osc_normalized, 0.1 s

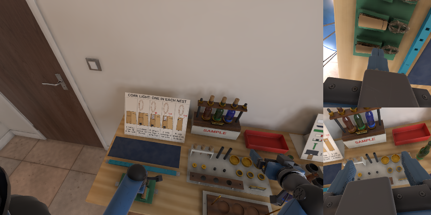R 453 -328 382, 82 0 -57, 0 -100 0, 94. L 347 156 81, 9 0 -100, 100 4 9, 0. Base. Camera 109 14 946, 67 12 -73, 18 -98 0

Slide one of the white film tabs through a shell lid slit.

[0.001, 0.000, -0.017, 0.000, 0.000, 0.000, -1.00, 0.000, 0.000, -0.018, 0.000, 0.000, 0.000, 1.00, 0.000, 0.000, 0.000]
